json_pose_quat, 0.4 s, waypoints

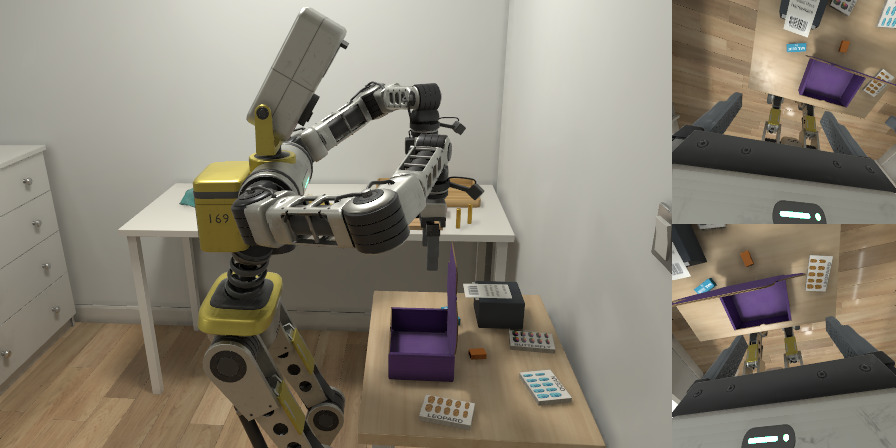R 374 -150 1061, 0 0 -100, 0 -100 0, 110. L 381 133 1117, 0 0 -100, 0 -100 0, 110. Base. Camera 270 -1262 1543, -7 93 -35, 100 6 -3
{"right": {"position": [0.374, -0.150, 1.061], "rotation": [0.000, -1.000, 0.001, 0.000], "gripper": 0.110}, "left": {"position": [0.381, 0.133, 1.117], "rotation": [0.000, 1.000, 0.000, 0.000], "gripper": 0.110}, "base": [0.000, 0.000, 0.000]}

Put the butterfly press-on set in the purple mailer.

{"right": {"position": [0.374, -0.151, 1.061], "rotation": [0.001, -1.000, 0.001, 0.000]}, "base": [0.015, 0.000, 0.107]}
